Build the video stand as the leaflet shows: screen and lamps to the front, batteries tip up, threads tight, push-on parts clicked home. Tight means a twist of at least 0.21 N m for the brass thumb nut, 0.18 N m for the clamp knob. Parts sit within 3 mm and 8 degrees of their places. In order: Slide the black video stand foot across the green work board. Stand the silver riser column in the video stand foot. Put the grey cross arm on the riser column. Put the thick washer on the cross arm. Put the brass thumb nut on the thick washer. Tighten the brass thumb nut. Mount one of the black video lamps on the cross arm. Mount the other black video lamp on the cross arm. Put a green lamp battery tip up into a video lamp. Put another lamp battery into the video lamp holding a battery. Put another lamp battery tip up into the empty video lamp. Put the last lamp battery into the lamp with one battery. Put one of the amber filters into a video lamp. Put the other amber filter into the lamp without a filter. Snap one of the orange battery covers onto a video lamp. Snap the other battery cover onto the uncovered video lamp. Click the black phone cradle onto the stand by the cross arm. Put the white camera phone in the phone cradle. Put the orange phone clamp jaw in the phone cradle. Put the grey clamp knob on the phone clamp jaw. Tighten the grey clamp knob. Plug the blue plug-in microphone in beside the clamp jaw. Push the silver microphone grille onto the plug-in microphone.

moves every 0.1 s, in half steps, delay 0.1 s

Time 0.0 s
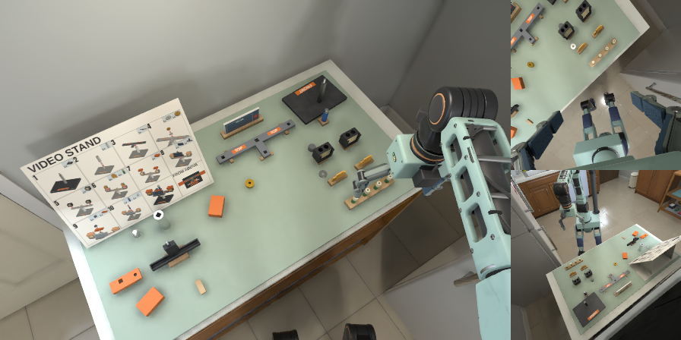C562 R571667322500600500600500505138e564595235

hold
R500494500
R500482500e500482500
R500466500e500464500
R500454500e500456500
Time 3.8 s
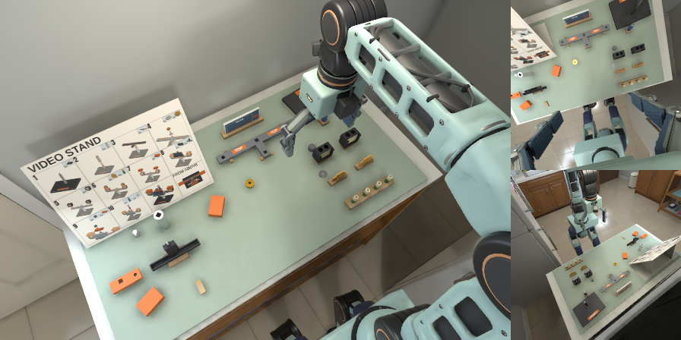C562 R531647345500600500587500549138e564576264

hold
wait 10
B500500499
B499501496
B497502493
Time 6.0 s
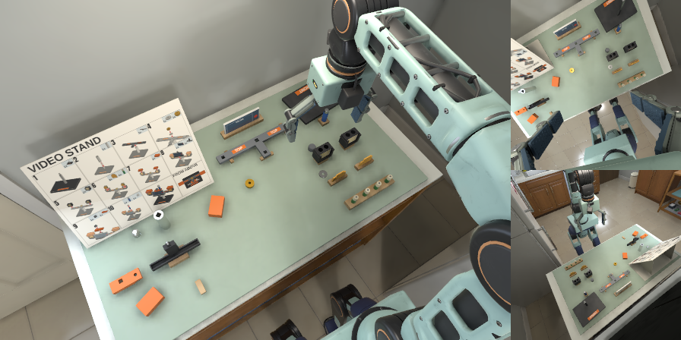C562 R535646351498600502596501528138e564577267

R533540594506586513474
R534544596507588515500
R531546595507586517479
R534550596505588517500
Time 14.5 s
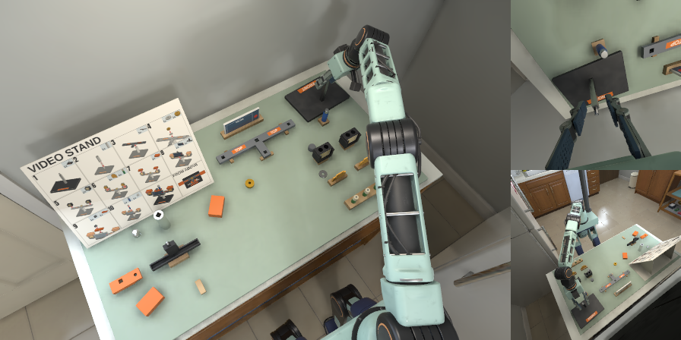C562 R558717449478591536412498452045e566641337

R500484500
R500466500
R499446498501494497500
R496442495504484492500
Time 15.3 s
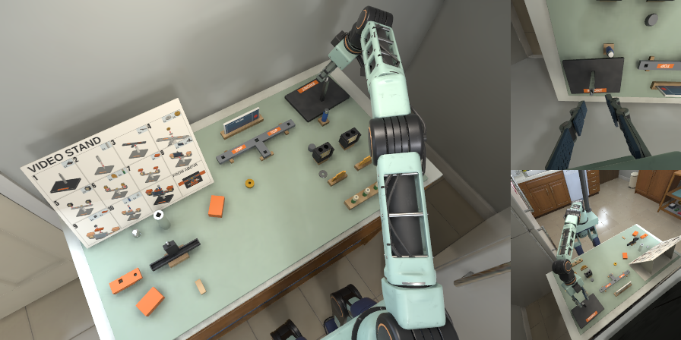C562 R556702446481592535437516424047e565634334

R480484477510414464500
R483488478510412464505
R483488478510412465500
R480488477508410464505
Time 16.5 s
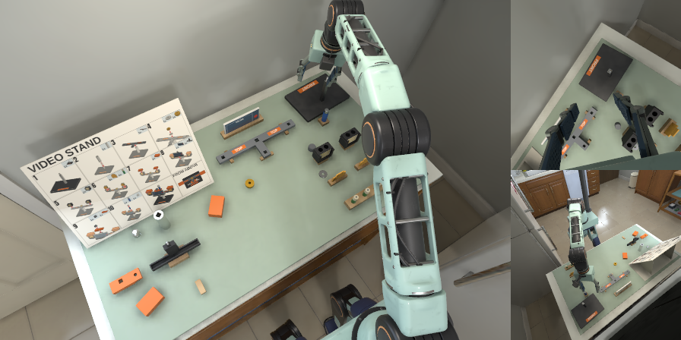C562 R544695431493597524600508494080e558620328

R480500477497408471500
R483500478496410474500
R483502478497408476500
R483506478495410476500
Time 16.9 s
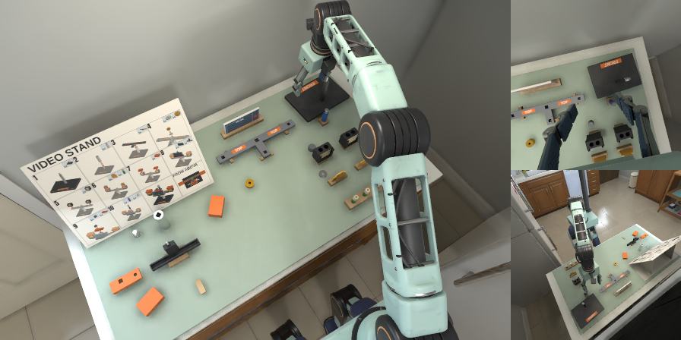C562 R539696426499598520579489560085e557619326

R483508480495414478500
R484512482494426481503
R490514486496446487500
R493516492498466492500
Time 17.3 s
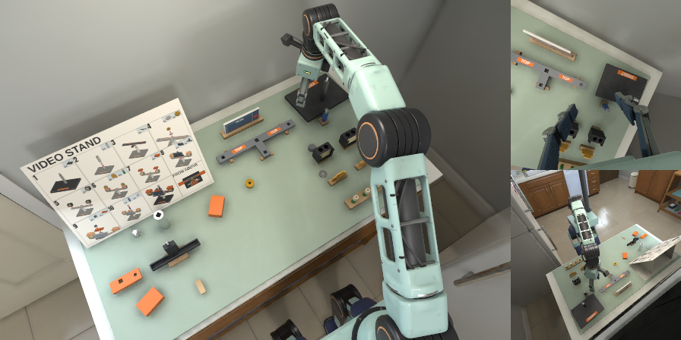C562 R536698422502599517528483594088e556618326

R499510496499484496500
hold
hold
hold
hold
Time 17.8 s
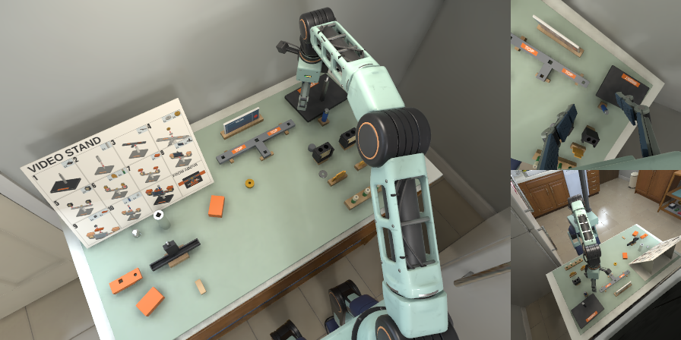C562 R535699421503599517517483597088e556618325

B500498501
B501493502
B501486504
B501479506
B501473507
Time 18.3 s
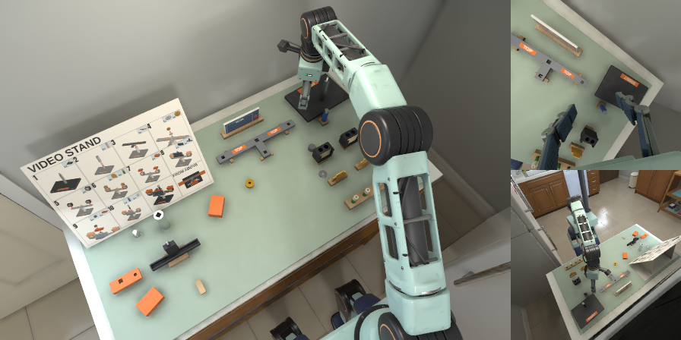C562 R536699423503599517517483597088e558618327

B501470508
B501469508
B501468509
B501469508
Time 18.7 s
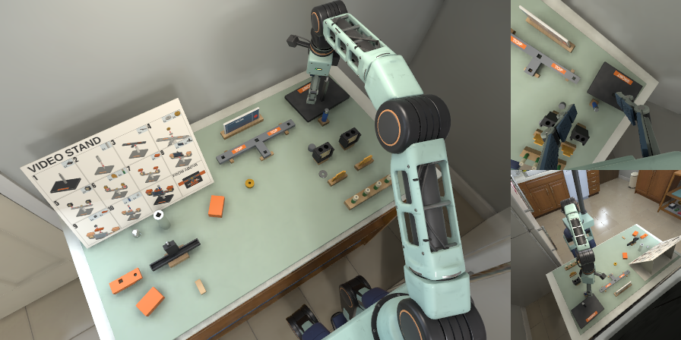C562 R544699429502599517514483598088e569618335

B501473507
B501479506
B500485504
B500493502
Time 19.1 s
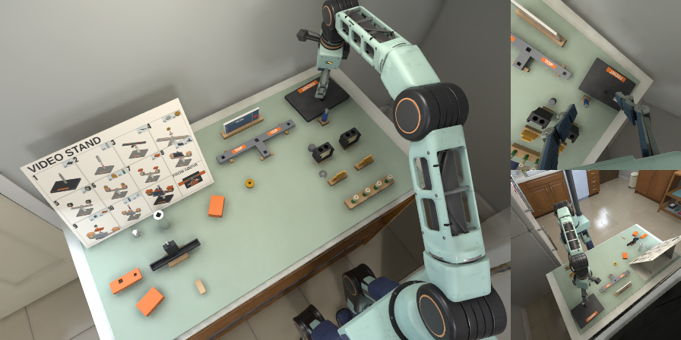C562 R550700434502599517512483598088e576618340

hold
hold
hold
hold
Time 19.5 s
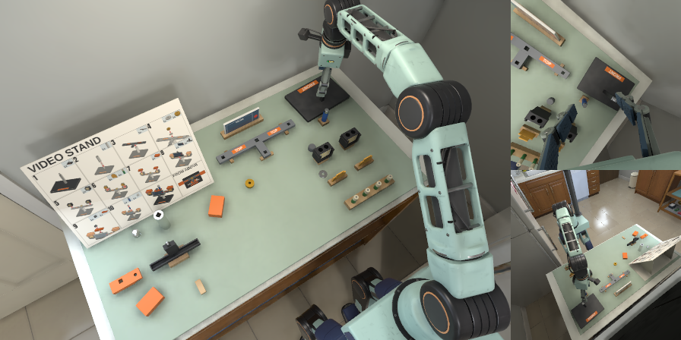C562 R550700434502599517512483598088e576618340

hold
R500502500
R497514499498500501500
R495528497
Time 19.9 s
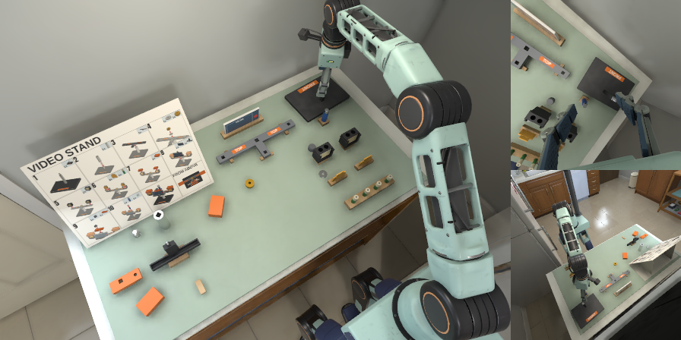C562 R550700434502599517512483598088e576618340

R495548497498500501500
R497564499
R500574500
R500578500
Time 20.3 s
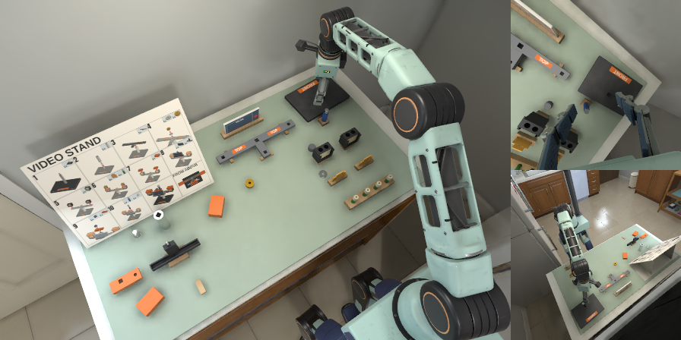C562 R549714434502599515512485598088e575622343

R500570500
R500564500
R500552500
R500542500
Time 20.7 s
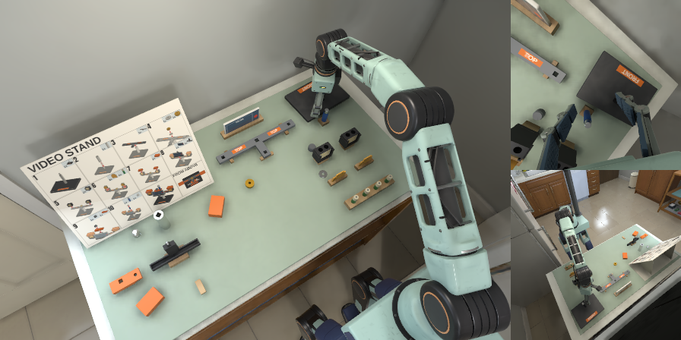C562 R549727434502599515512485598088e575627345

R500534500
R500528500
R500514500500498500500
hold
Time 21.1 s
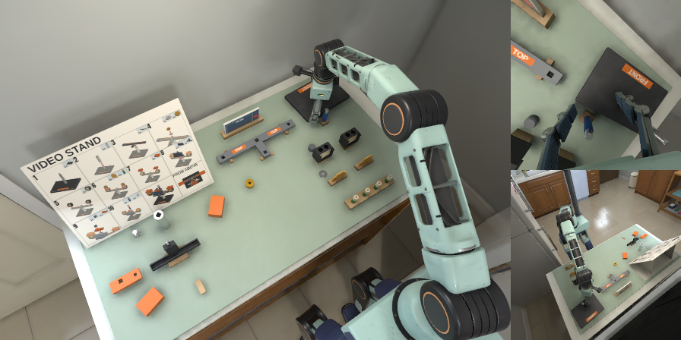C562 R549734434502599515512485598088e574630346

R500502500500500500500
hold
R500500500
hold
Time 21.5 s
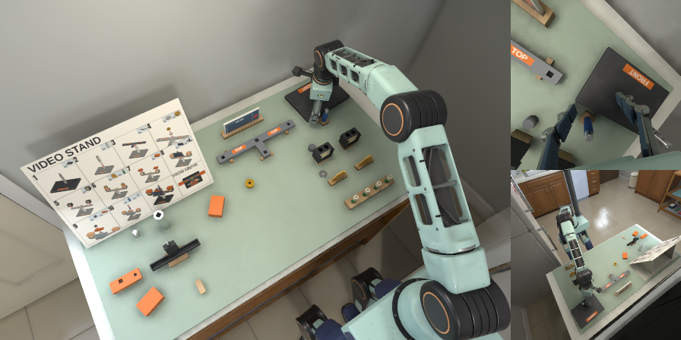C562 R549734434502599515512485598088e574631346

hold
hold
R499510498
R501518496
R504518499
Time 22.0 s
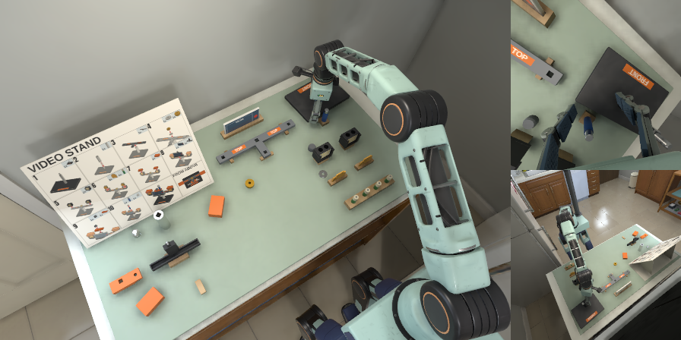C562 R549734434502599515512485598088e574631346

R506512505
R507508508
R505502511
R505500511500502500500
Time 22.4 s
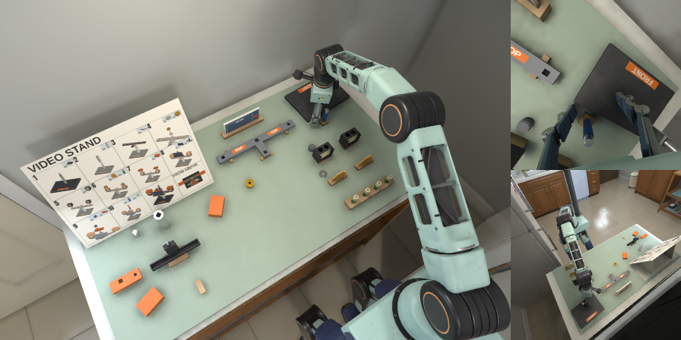C562 R550738434502599515512485598088e575633347

R503500510500504500500
R502500508500510500500
R500500508500514500500
R502498512500520500497
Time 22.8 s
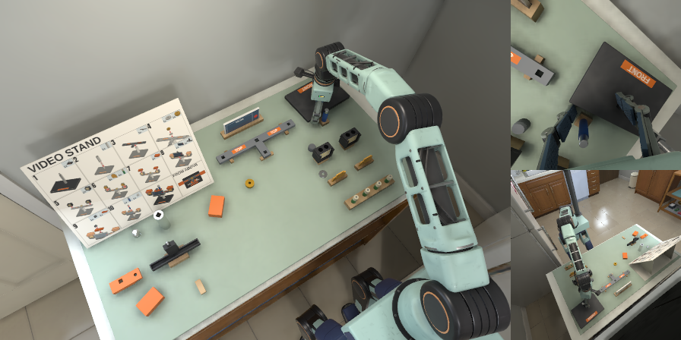C562 R551738436503599514515486598089e574636348

R503498516503528501500
R508500519503538501500
R513500521503544503500
R519500519504546501500
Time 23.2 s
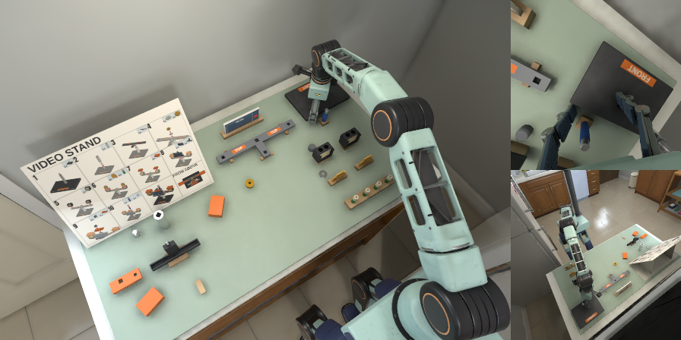C562 R550738438504599513526487596089e572641349

R524500518504548499500
R528500516504548499500
R532502515504548499500
R535502512501548497500
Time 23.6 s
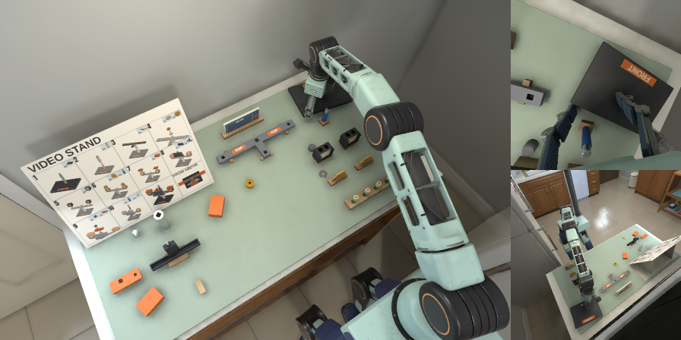C562 R550738440506599513544486589088e570646350

R536502510502544499500
R535502506502534499500
R528502502501522497496
R513502500
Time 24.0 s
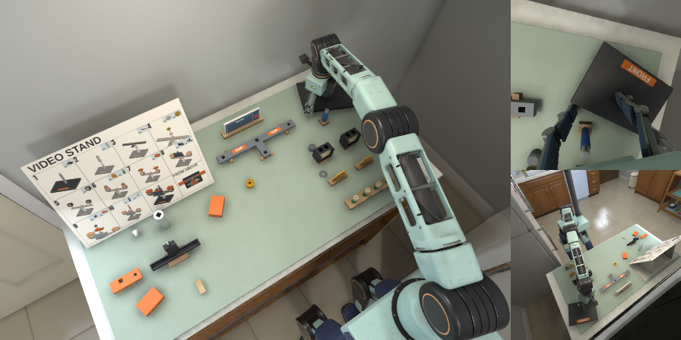C562 R554738442508599511558486580086e571649351

R512502498502512499500
hold
hold
hold
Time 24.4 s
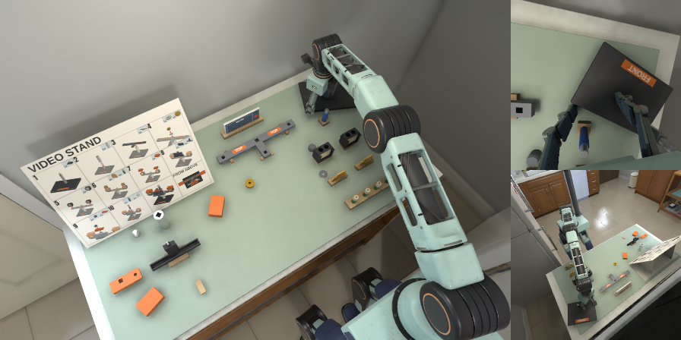C562 R554737442508599512559486580085e571648351

hold
R515502500502520499500
R519502500502528499500
R523502501502536499500
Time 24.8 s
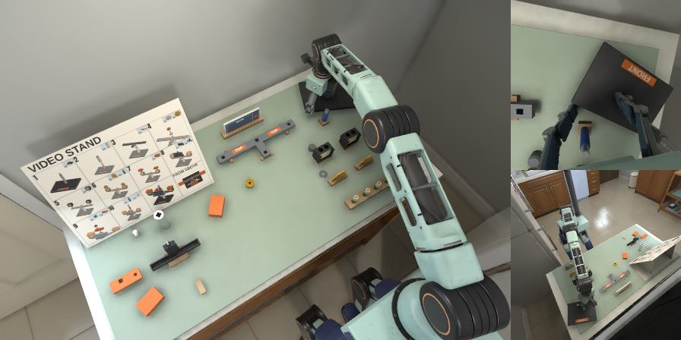C562 R554738442509599512561485578086e571648351

R532502501502542499500
R531500505502542499500
R533502506503542501503
R530502503504530501500
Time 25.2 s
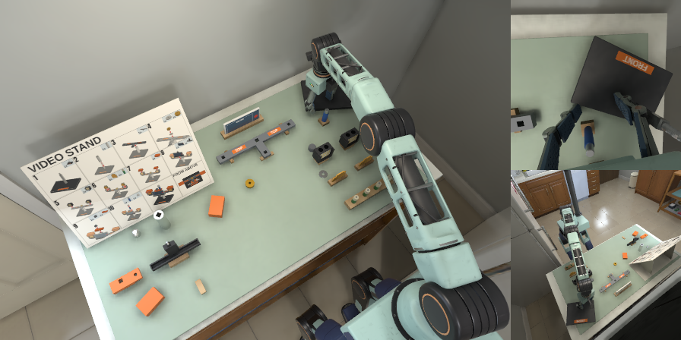C562 R556738442512599509576485563082e570651351

R521502502503516501500
R513500502
hold
R502500499500500500500
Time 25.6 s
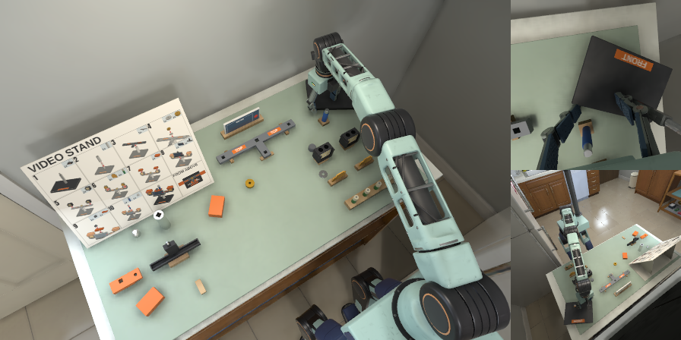C562 R558738442513599509581484557085e571652352

hold
hold
hold
hold
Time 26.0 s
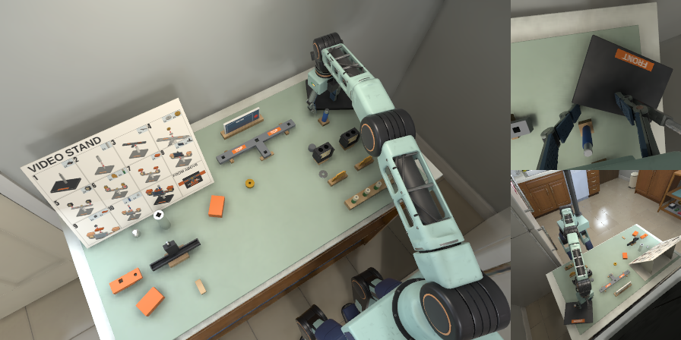C562 R558738441513599509580484557085e571652352

R499498504500488500500
R496498508500474500503
R490500514503466501500
R495502510501468502506
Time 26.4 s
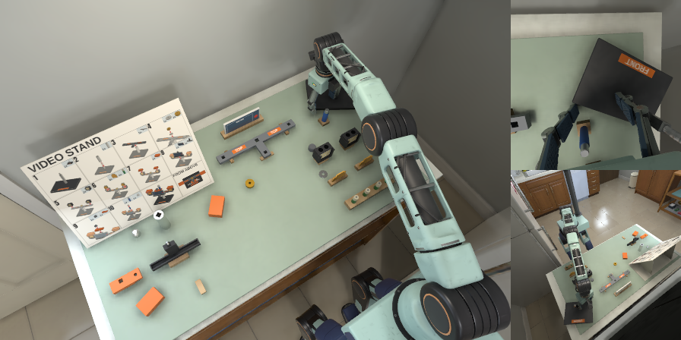C562 R557738442511599511573484567088e571652351

R510500512501472504500
R521502514502478506500
R518502509502490506500
R505502503501502502500
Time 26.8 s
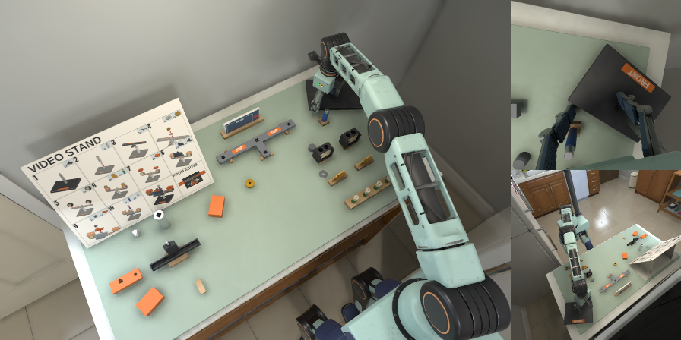C562 R560738445506599513560485579093e574650352

R501500502500512500500
R504500501500518500500
R509500501503522501500
R516500504505528503500
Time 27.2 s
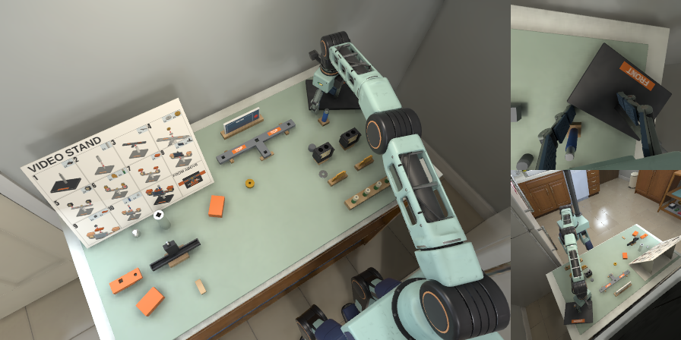C562 R559738445508599511564486575094e574652352

R522502504506534505500
R524502503506538505500
R521502500506538505500
R520502496506538505500
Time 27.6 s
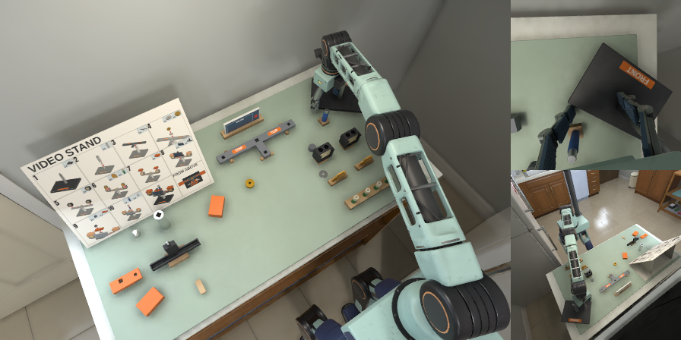C562 R562738445509599511577486562094e574654353

R519502494505538503500
R517502495505538503500
R519502494505534503500
R520502496505532503500
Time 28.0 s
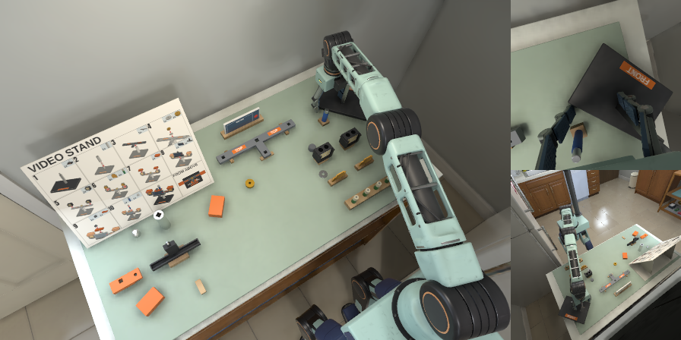C562 R564738444510599509588486546094e574653353

hold
R510502499
hold
hold
R510502497506518500500
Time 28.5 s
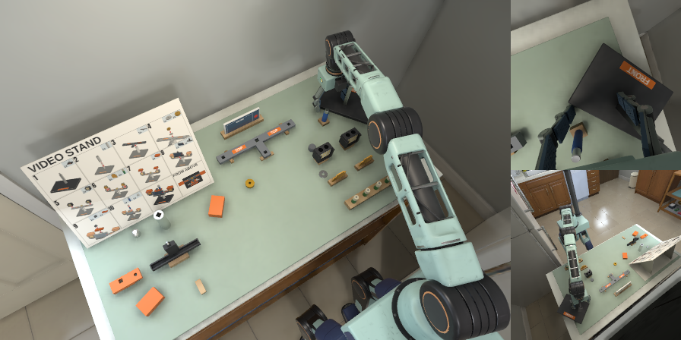C562 R565738443511599508591487539094e575652353

R513502494506528500500
R519502492505534503500
R520502492506536500500
R523502493506540500500
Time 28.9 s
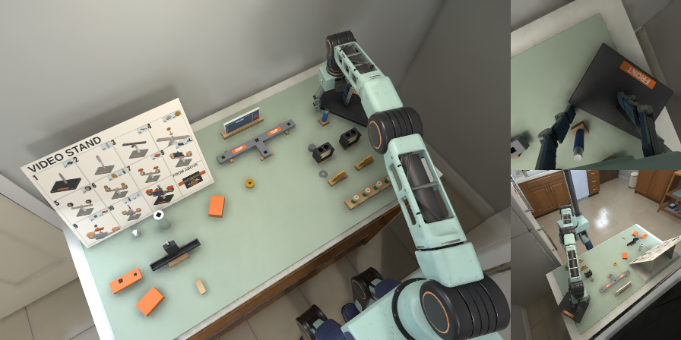C562 R567738442511599506596488526094e575651352

R525502492506542498500
R527502492506542498500
R524502490506542498500
R524502488506540498500
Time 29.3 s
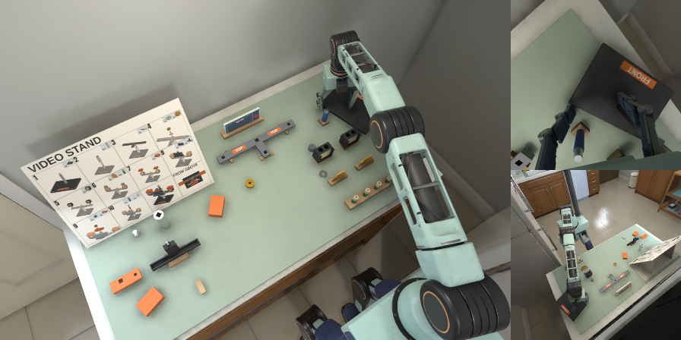C562 R570738440512599504599488506094e576651353

R524500490505538496500
R523500493505534496500
R517500493505530496500
R511500495505524496500
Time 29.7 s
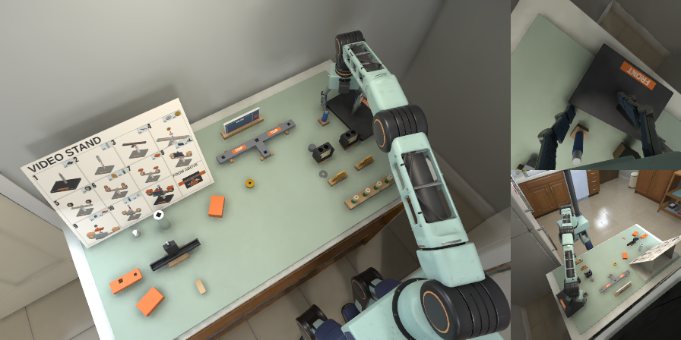C562 R574738438512599501598488485094e577650353

R507502496505516496500
R505502496503512497500
hold
hold
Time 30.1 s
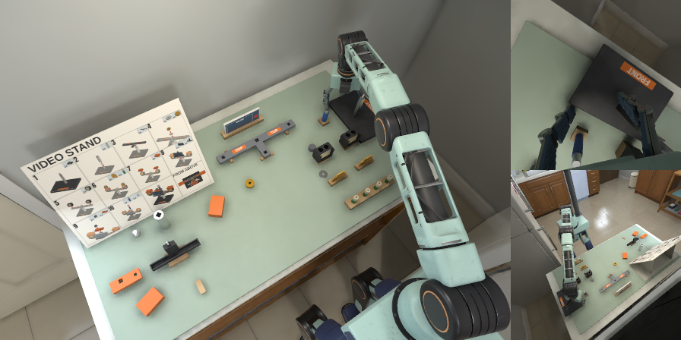C562 R575738438512599500597488477094e578650353

R506490500503502501500
R511480503502500506494
R527472506502512514500
R544466505500528521483
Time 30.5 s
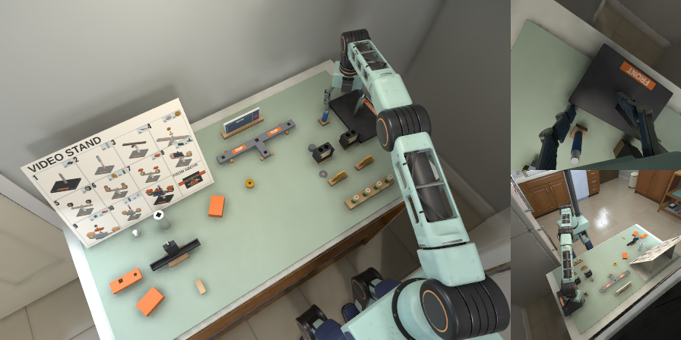C562 R575737438509600499597490479092e579650353

R551462497501542518500
R540466486501546510476
R528466477499552503500
R519474473498556501473
